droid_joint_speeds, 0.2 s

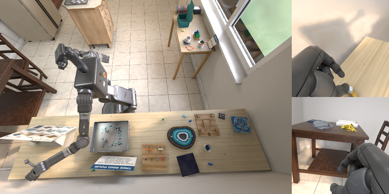R joints -13 38 28 132 55 -52 31, 417 -326 176, 49 48 -72, 87 -28 41, 14, tips 15 26 125, 15 67 125, 7 43 74, -10 40 66, -21 39 59. L joints 19 57 11 63 60 -48 26, 514 671 94, 46 -28 -84, -65 -75 -11, 5, tips 15 -33 124, 16 -61 126, 7 -44 73, -10 -40 64, -21 -39 57. Torso joints 304. Base. Camera -430 618 1154, -3 -41 -91, -99 12 -2

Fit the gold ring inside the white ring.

[0.00, 0.00, 0.00, 0.00, 0.00, 0.00, 0.00, 0.86, 0.000, 0.000, 0.000, 0.000, 0.000, 0.000, 0.000, 0.000, 0.000, 0.000, 0.000, 0.000, 0.000, 0.000, 0.000, -0.05, -0.09, 0.04, -0.04, -0.06, -0.05, 0.30, 0.85, 0.000, 0.000, 0.000, 0.000, 0.000, 0.000, 0.000, 0.000, 0.000, -0.003, 0.005, 0.002, -0.002, -0.005, 0.004, 0.000, 0.000, 0.000, 0.00]
